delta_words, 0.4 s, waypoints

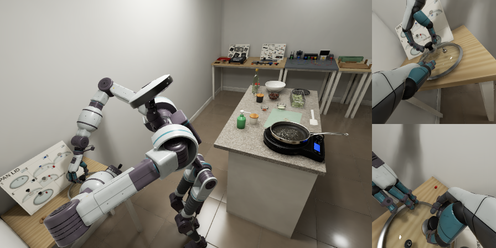R -819 916 854, 0 100 0, -36 1 -93, 47, tips 21 25 153, 34 92 155, 9 92 155. L -638 1001 770, -3 100 0, 100 3 -7, 35, tips 72 -128 91, 40 -178 117, 5 -190 126. Base. Camera 1861, -5 54 84, 100 10 0

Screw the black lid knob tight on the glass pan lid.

R down 2 away 1 ccw 16 open 1t500499500i500501500m500501500 L right 1 down 4 cw 1 tipright 2 close 2i497502504m502501501 B499500500
